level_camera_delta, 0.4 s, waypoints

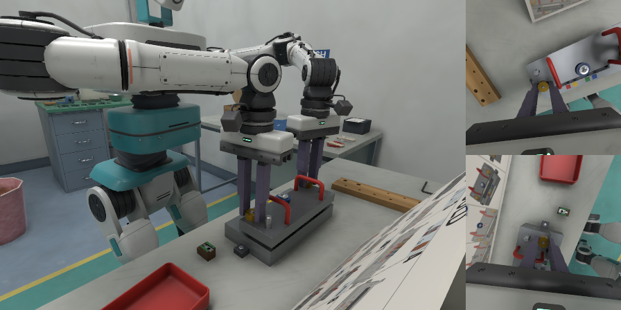R 41 264 431, 0 100 0, -78 0 63, 25. L 190 262 576, 0 100 0, -87 0 -49, 27. Base. Camera 344, 0 32 95, 100 -1 0

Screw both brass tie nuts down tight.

R500500500500602500475 L500501499500602500473 B500500500
